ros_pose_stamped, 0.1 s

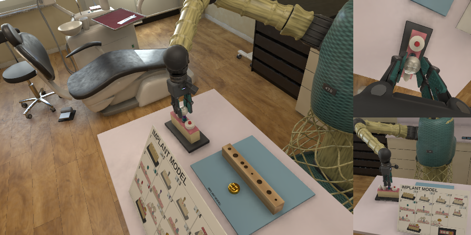R 742 -193 145, 0 0 -100, 99 14 0, 34. Base. Camera 982 545 794, -20 -72 -66, -92 37 -12
pose: {position: {x: 0.7417, y: -0.1935, z: 0.1452}, orientation: {x: 0.657, y: 0.754, z: -0.001, w: 0.002}}
gripper: {position: 0.0341}
base: {forward: 0.0000, left: 0.0000, turn_left: 0.000}

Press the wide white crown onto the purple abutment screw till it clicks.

pose: {position: {x: 0.7414, y: -0.1918, z: 0.1458}, orientation: {x: 0.657, y: 0.754, z: -0.001, w: 0.002}}
gripper: {position: 0.0276}
